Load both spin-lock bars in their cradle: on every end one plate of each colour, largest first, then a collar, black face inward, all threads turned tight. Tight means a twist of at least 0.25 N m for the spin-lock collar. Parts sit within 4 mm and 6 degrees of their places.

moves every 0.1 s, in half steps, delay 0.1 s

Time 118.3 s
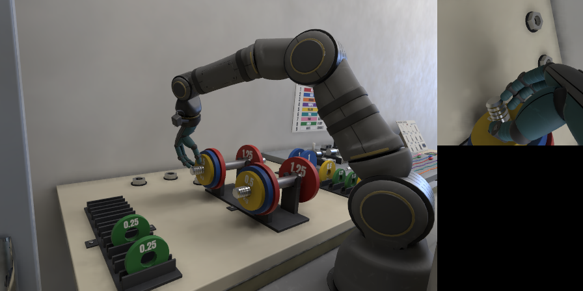C510 R484542423548588498433538564024t513522604i520559605m505558605e543480366

R481500366492512539500t500507498i500496499m500497499
R477508360495514538500t499495502i501501501m500500501
R471512358499516536500t500496501m500501501
R463514360501518533500t500505499i500497500m500497500
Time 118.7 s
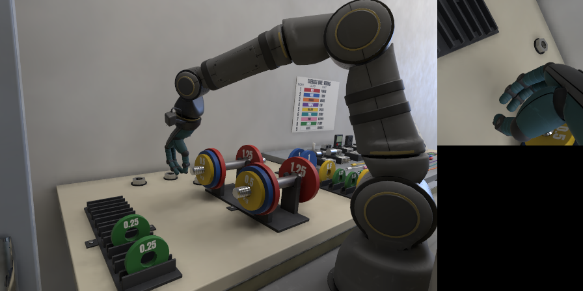C510 R478543395523597492431522569017t513526604i520556605m505556605e557472351

R455514364502518531500t500498500i500500501m500501500
R447516368506518526500t500506499i499497499m500497499
R441518376512518521500t500495502i500500501m500500501
R443516397513516517500i500499500m500500501
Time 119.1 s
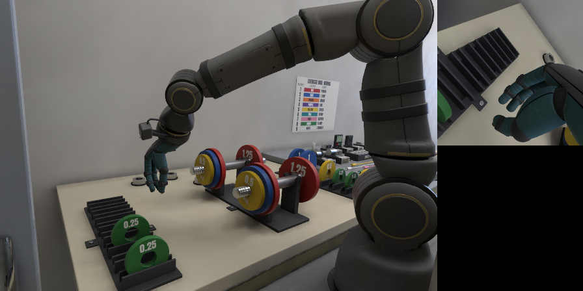C510 R469546371506600495437508577013t513529603i520554605m505554604e558471346

R453512422511512513500
R473506456507508507500
hold
R498500499
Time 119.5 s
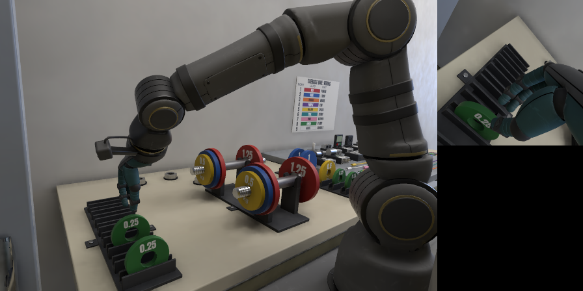C510 R462548360500600500441500581017t513525605i520554605m505555605e554472346

hold
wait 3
R502500504
hold
hold
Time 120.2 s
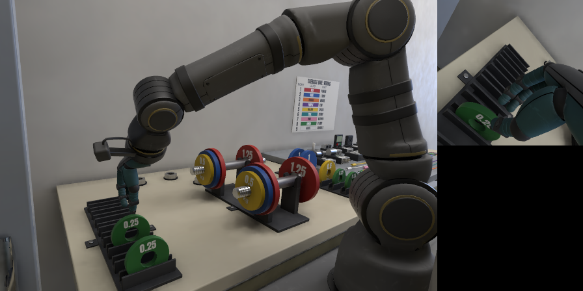C510 R462548361500600500441500581017t513524605i520554605m505555605e553472346

hold
R500516503
R500532503
R500544503
R502542501
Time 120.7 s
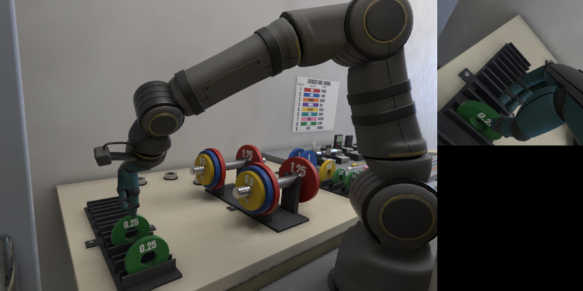C510 R462551361500600500441500581017t513524605i520554605m505555605e552472346

R502530501
hold
hold
Rt500504500i500497500m500497500
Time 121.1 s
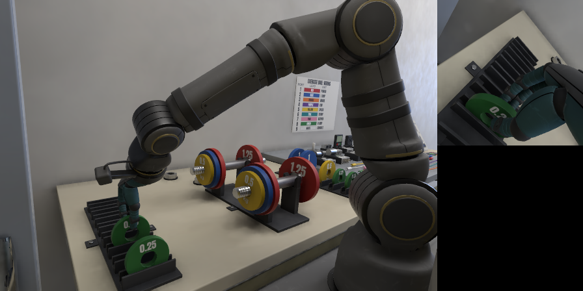C510 R462557361500600500441500581017t513524605i520554605m505555605e550473346

Rt500506500i500495500m500495500
Ri500495500
Rt500506500i500494500m500495500
Rt500506500i500494500m500495500
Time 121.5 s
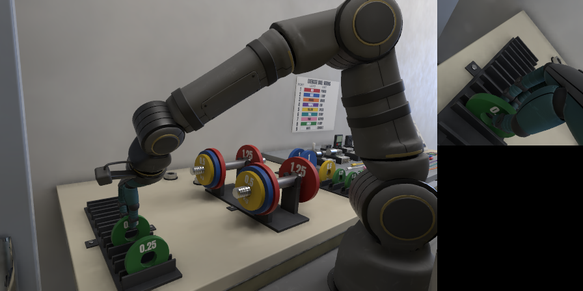C510 R462557361500600500441500581009t513529605i520550606m505551605e550473346

Rt500502499i500498499m500499499
Rt501510496i499496498m500497498
Rt502518492i498492496m499494496
Rt502523490i498489496m499491496
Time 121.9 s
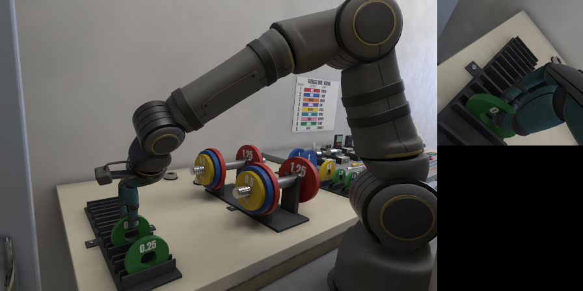C510 R462557361500600500441500581006t513531604i520549606m505549605e550473346

Rt502521491
Ri498488495m500490495
hold
hold
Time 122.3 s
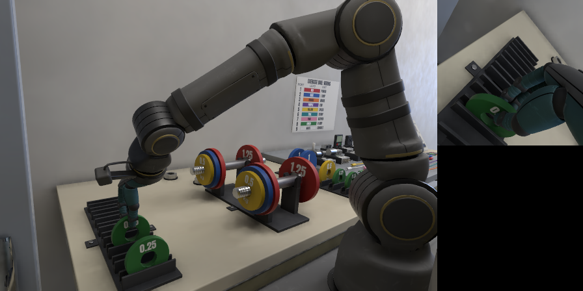C510 R462557361500600500441500581005t513531604i521548605m505549605e550473346

R500474503
R504452505500496500500
R516438526500486500500
R530440551500474500500
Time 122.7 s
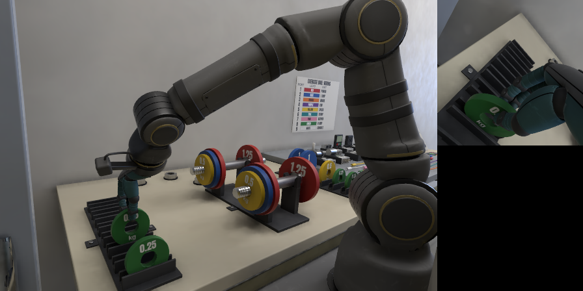C510 R463552361500600500440500580004t513531604i521548605m506549605e551473346

R546450583498458499500
R555462601498448499500
R550474605500442500500
R537482596500440500500
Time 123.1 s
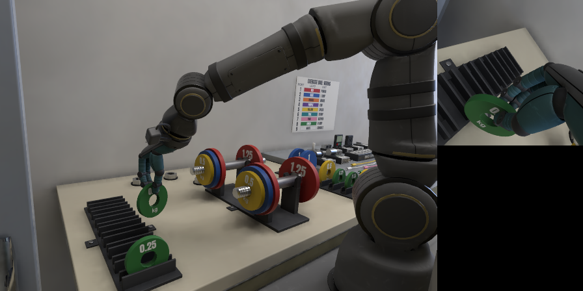C510 R471544375501600499421501562004t513531604i521548605m506549605e563470345

R522490585500438500500
R516494581500436500500
R511498580500434503500t503521491
R509498583500430503500
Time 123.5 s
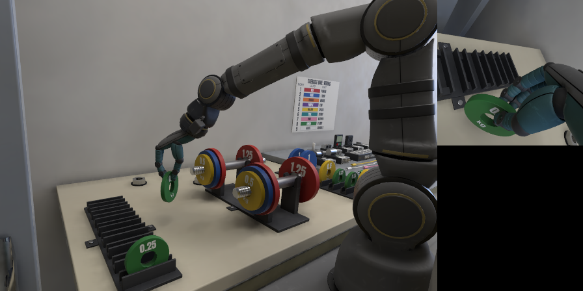C510 R475542391502600499404502528004t513531604i521548605m506549605e565470347

R506498583500428503500
R507500586500428503500
R508500585500428503500
R510502586499430502500
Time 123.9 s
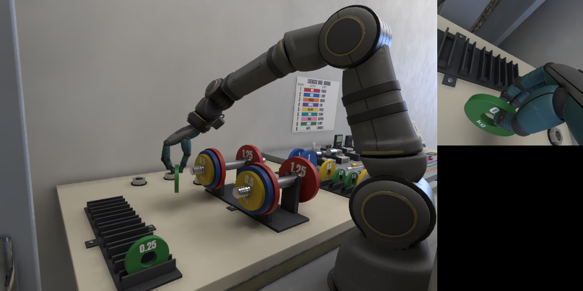C510 R476543406501600500401500484004t513531604i521548605m506549605e555473357

R509500580500432500500
R509502576500438500500t504522491
R509500553500456500500
R505500528
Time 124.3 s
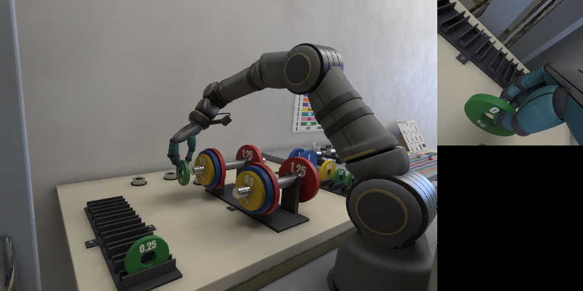C510 R478543421501600499418500443004t513531605i521548605m506549605e543486376

hold
R500496500502498501500
hold
hold
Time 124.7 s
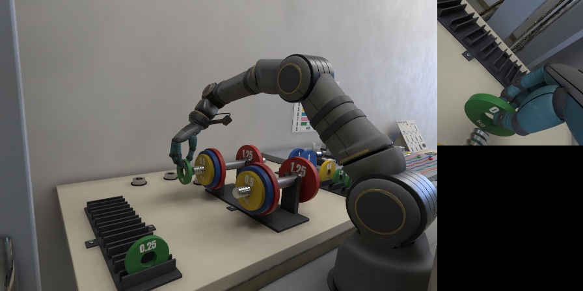C510 R478543422500600500420500440004t514531605i521548605m506549605e543487378

hold
hold
hold
R501498498
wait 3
R510498507500506500500
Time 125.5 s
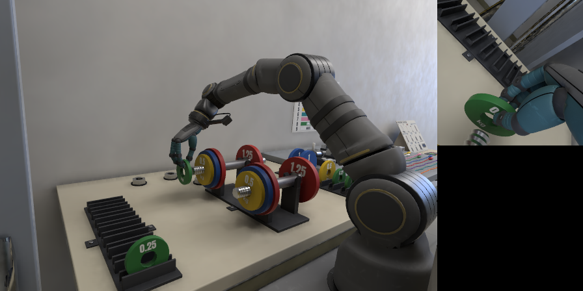C510 R478543422500600500420500441004t514531605i521548605m506549605e543486377

R519500514500510500500
R522498518500510500500
R519498514
R516498512
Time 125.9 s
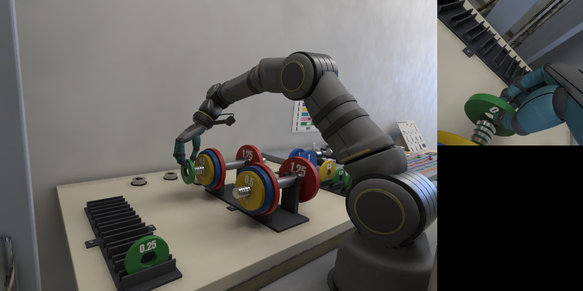C510 R481543425500600500417500445004t514531605i521548605m506549605e544486377

R515498511
R516498512
R518498513t505522490i496489495m499491496
hold
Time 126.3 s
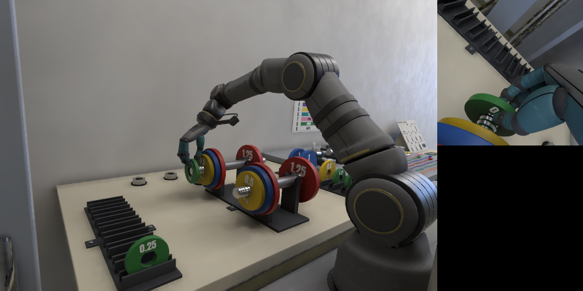C510 R484543427500600500417500445004t514531605i521548605m506549605e545486378

R506498505
hold
hold
Rt501511496i499493498m499496498
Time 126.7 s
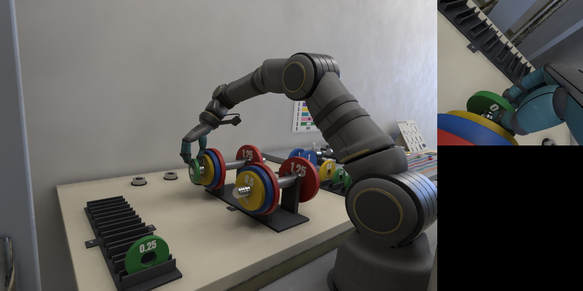C510 R485543427500600500417500445005t515532604i519549605m506548605e545486378

Rt499500500i501500500m500499500
Rt500499500i500501500m500501500
R502500501t500499500i500502500m500502500
Rt500499500i499502500m500502500
Rt500498500i500503500m500503500
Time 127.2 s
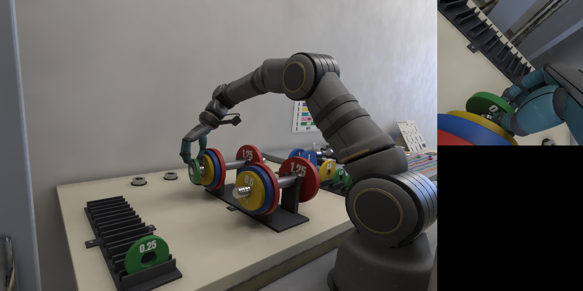C510 R485543427500600500417500445008t515530605i520551606m506550605e545486378

Rt500497500
Rt500496500i500501500
hold
Rt500496500
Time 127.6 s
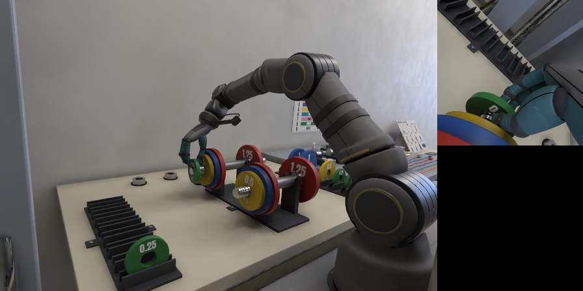C510 R485543427500600500417500445012t515529604i519553606m506553605e545486378

R502486501t500496500
R500462500500502500500t500496500
R494454495504516495500t500492500i500502500m500503500
R484466488511540485500t499494500
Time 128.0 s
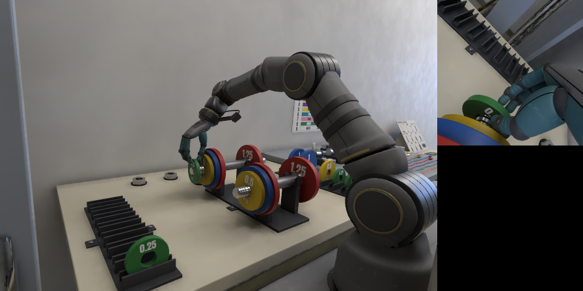C510 R484539427501600501415502447016t515525604i519554606m506553605e546485377

R476486482516560477500t498495500i500505500m500505500
R472498480520572472500t498498500
R474504481521574471500t498498500i501504499m499504500
R479510485521574471500
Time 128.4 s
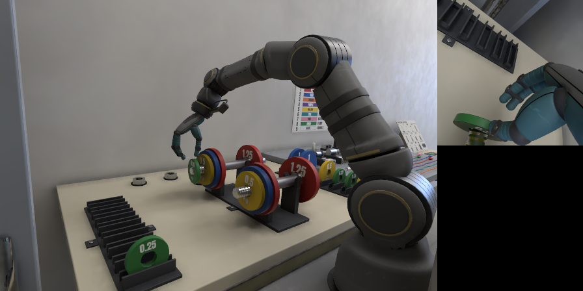C510 R481537424517598507404518480025t513520604i519558606m506557605e546480369

R484516491520574472500i500502500m499502500e472496453
R490520497522576474500t500499500
R494524501523574472500t500499500m500501500
R498526503521574471500
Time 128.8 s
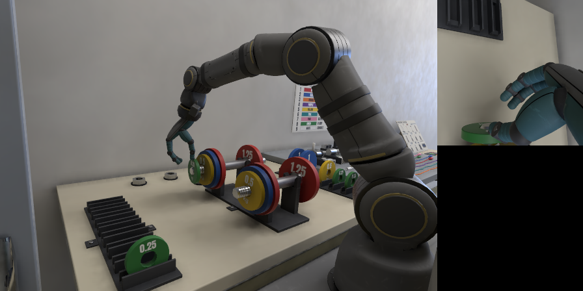C510 R479540422537593506410534528028t513519604i520560605m505560605e541479361

R503530507518564476500
R507536510513544482500
R517532514507524490500
R526522519
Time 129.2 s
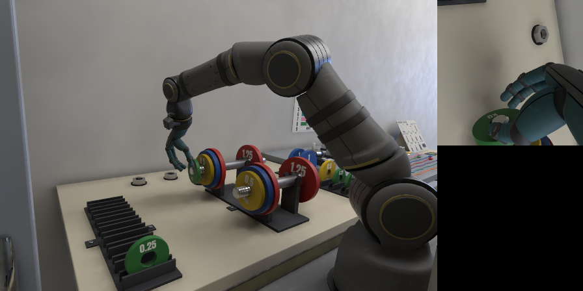C510 R479546423551586499432541561029t513519604i520560605m505560605e533483358

R532510523
R534502525
R529500521500500500500
hold
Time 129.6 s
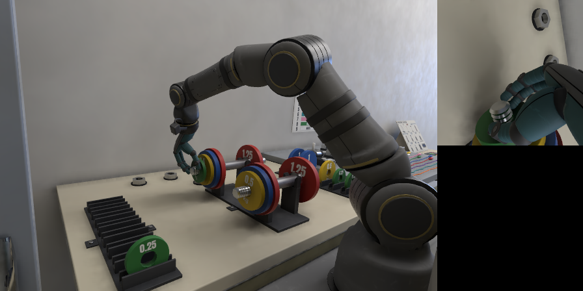C510 R485548427552586498434541563029t513519604i520561606m505560605e533483358

hold
Rt499499500
Ri501499499
hold
R496488495
R485468487t499499501i500499500m500501500
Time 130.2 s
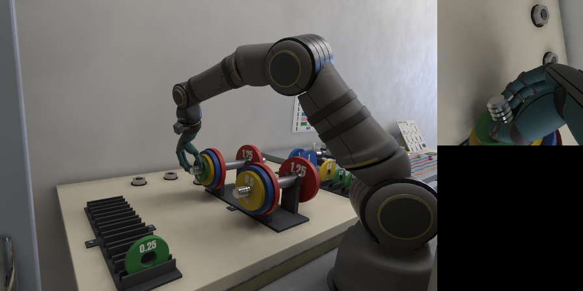C510 R486547428552586498434541563030t513518604i521561605m505560605e534483359

R480442463498502506500t500503500m500499500
R485424435494504515500t501512498i499494500m500495499
R498412407491506526500i499495499m500494498
R510410391488508533500t501511497i499494499m500494498
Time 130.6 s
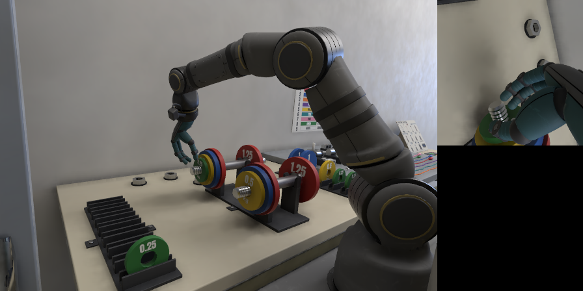C510 R483535418544589496432537563019t513526603i520558605m505557604e541478354

R515414377485510538500t499498501i500497500m500498501
R516424371484512540500t499497501i500501500m500501501
R512440363486512539500t500504499i500498500m500498500
R507460357493514534500t500497501i500501501m500500501
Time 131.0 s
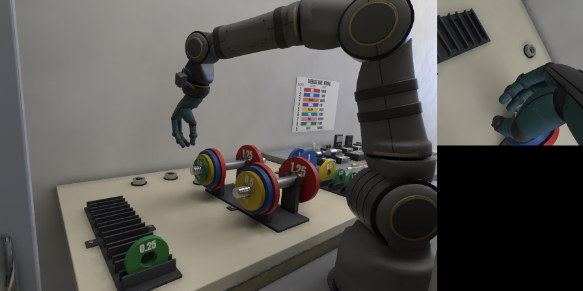C510 R484522394521597486428525565016t513527603i520556604m505555604e564470348

R499484351496518529500t500505499i500497500m500497499
R492510351498518526500t499495502i500501501m500501501
R487538357504518522500i500499500
R482564368509516514500
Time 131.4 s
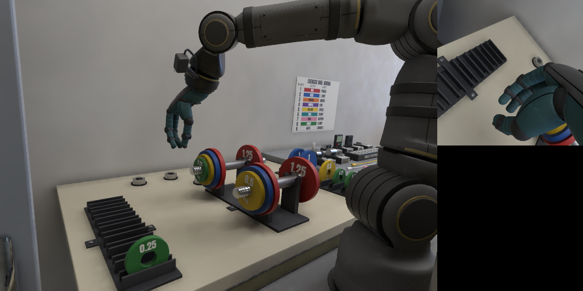C510 R483521370504599484432514572014t513528604i520555605m505554605e577470347

R475588384515514506500
R469606399517512500500
R471604417517512497500
R477590436514510498500
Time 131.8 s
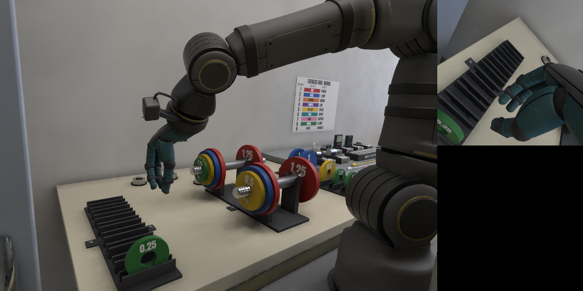C510 R478537350499600494438504578017t512525605i520554605m505555605e574470344

R485562459508506499500
R492532480
hold
hold
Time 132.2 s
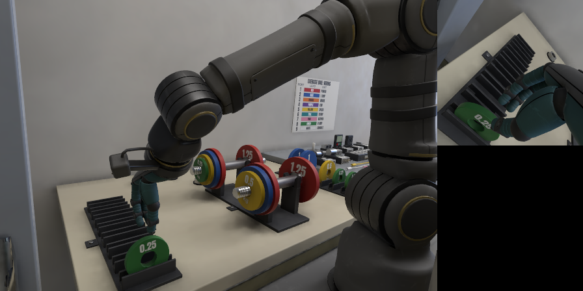C510 R476548342500600500441500581017t512525605i520554605m505555605e563470342

hold
hold
R500500503
hold
R499500504
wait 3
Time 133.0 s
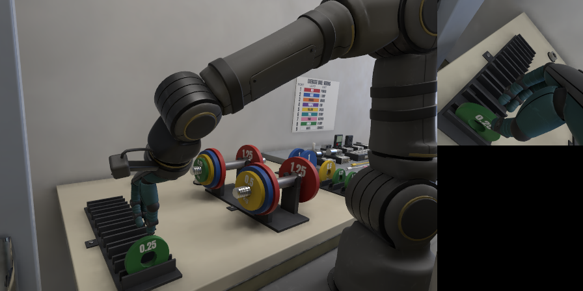C510 R475548343500600500441500581017t512525605i520554605m505555605e563470342

R500516503
R500532503
R502544501
R502544501
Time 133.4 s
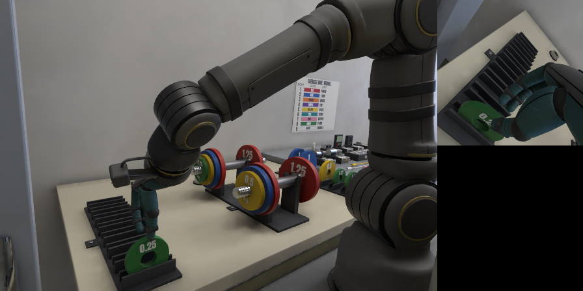C510 R475553343500600500441500581017t512525605i520554605m505555605e561470341

R502530501
hold
hold
Rt500504500i500498500m500497500
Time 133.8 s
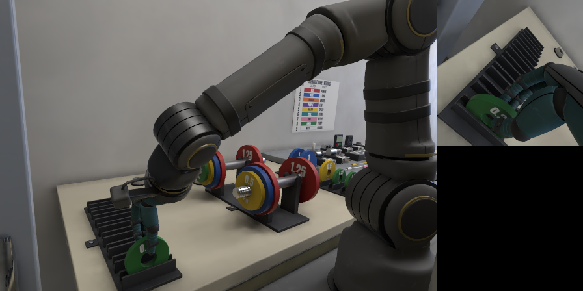C510 R476557343500600500441500581017t512525605i520554605m505555605e559471341

Rt500506500i500495500m500495500
hold
Rt500506500i500495500m500495500
Rt500506500i500495500m500495500
Rt500500499i500499500m500497500
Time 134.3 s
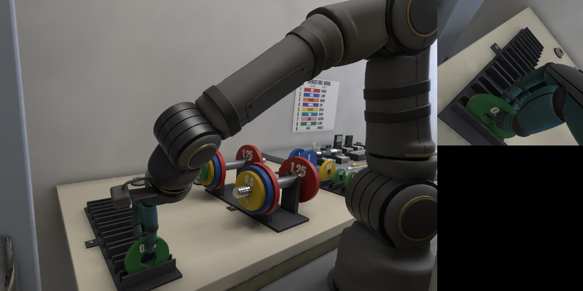C510 R476557343500600500441500581008t512529605i520550605m505550605e559471341

R500500503t501509497i499497499m500497498
Rt502517493i499493497m500494496
Rt503524490i498490496m499491495
Rt503522490
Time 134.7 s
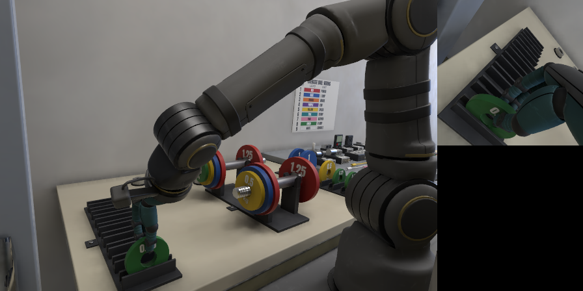C510 R475557343500600500441500581006t512530605i520549605m506549605e559471341

Ri498490496m499490495
Rt503521491
hold
hold
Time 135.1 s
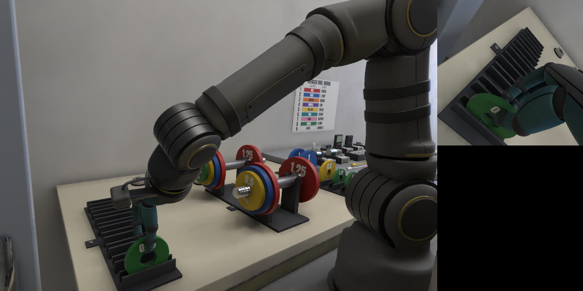C510 R475557343500600500441500581005t513532604i520549605m505549605e559471341

R500476503
R504454505500498500500
R514442515500486500500
R526444529500470500500
R540456544500454500500e594498521
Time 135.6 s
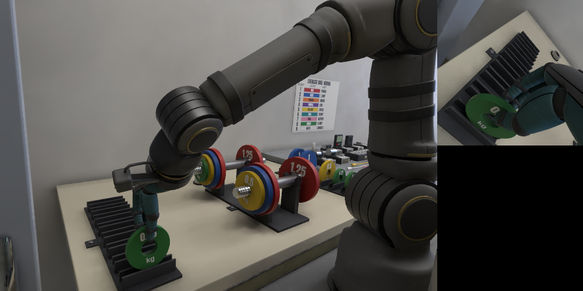C510 R477550344500600500437500578005t513532604i520549605m505549605e567470342

R550466553500442500500e603506528
R554476559500436500500
R554480561500434500500
R552484562500432500500
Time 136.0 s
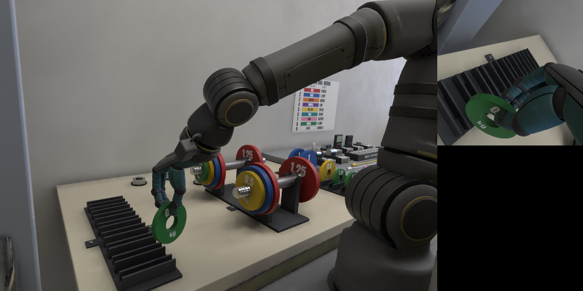C510 R485544353500600500414500551005t513532604i520549605m505549605e586471348

R550488561500432500500
R545494560500432500500e563542587
R544496559500432500500e555550599
R544500559501432498500e545560604
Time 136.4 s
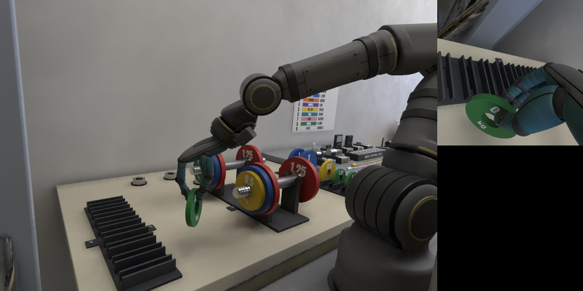C510 R493542363500600500401500516005t513532604i520549605m505549605e596476357

R544502559501432498500
R543502560501432498500
R541502559500434500500
R539502555500438500500
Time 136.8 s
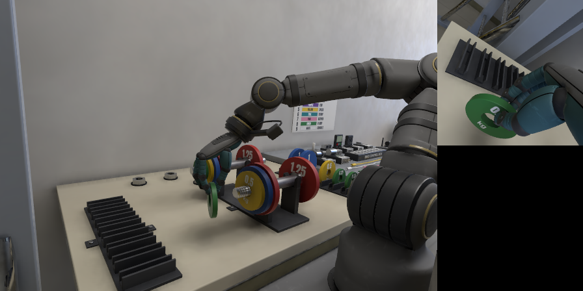C510 R501542373500600499404500473005t513532604i520549605m505549605e603488376

R535502547501446498500
R524500532503464500500
hold
hold
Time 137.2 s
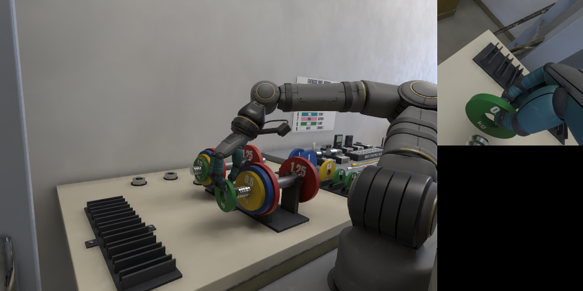C510 R507543381500600499418499442005t513532604i520549605m505549605e604498386

hold
hold
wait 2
R500496500
hold
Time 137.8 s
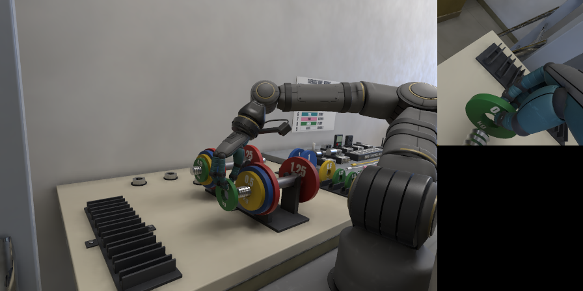C510 R508543382500600500419500441005t513532604i520549605m505549605e604498386

R500496500
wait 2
R511500508498500503500t502520491i498489495
R521500515496500505500e523526502
R525500516
